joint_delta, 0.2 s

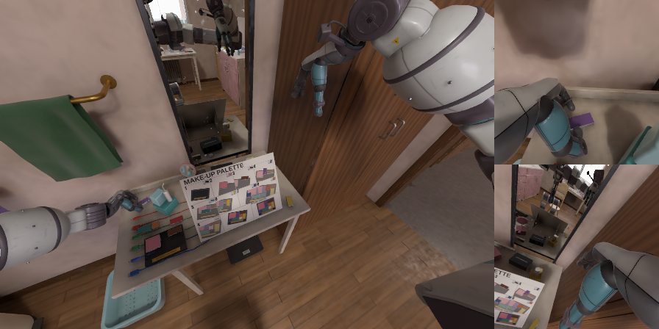R joints 81 64 -40 121 -112 96 -135, 614 -322 534, 0 0 -100, 100 0 0, 119, tips 21 -14 152, 30 130 154, 6 130 155. L joints 86 62 -115 88 9 -22 136, 730 421 19, 25 -43 -87, -85 -52 1, 25, tips 24 -27 133, 25 -90 135, 8 -54 93. Torso joints 538. Base. Camera 148 -18 759, 70 -16 -70, -22 -97 0

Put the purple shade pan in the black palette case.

R500501501501501500500500 L485483507482482499520501t500500500i500500500m500500500
